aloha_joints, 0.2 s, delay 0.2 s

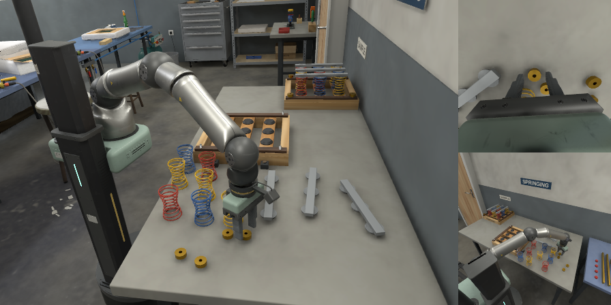R joints 110 64 -7 54 8 62 -11, -229 -639 33, 0 0 -100, -97 26 0, 46. Torso joints 490. Base. Camera -841 -911 628, 79 39 -48, 41 -91 -6
[1.912, 1.123, -0.130, 0.940, 0.134, 1.089, -0.195, 0.42, 0.490, 0.000, 0.000, 0.000]

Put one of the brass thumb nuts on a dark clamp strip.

[1.911, 1.136, -0.130, 0.946, 0.136, 1.069, -0.196, 0.42, 0.490, 0.000, 0.000, 0.000]
